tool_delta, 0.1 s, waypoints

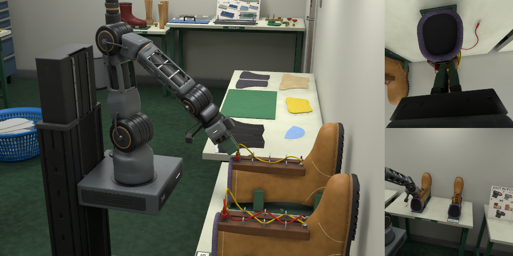R 121 619 1420, 58 81 -8, 11 2 99, 6. Base. Camera 799, 0 36 93, 100 0 0

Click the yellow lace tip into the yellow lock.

R507500510499502501494 B500500500
